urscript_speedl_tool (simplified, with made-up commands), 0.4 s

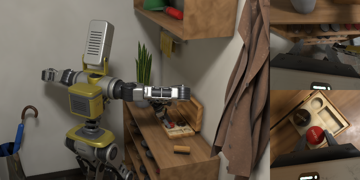R 215 1008 1689, 53 84 -11, -20 0 -98, 61. L -203 959 1962, 64 76 2, -1 4 -100, 75. Base. Camera 1054, 0 41 91, 100 1 0

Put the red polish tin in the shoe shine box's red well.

right: speedl(in_tool([0.002, 0.000, -0.003, -0.01, 0.01, 0.00]), a=5)
right: rq_move(84)
left: speedl(in_tool([0.000, 0.000, 0.000, 0.00, 0.00, 0.00]), a=5)
left: rq_move(80)
set_base([0.000, 0.000, 0.000])
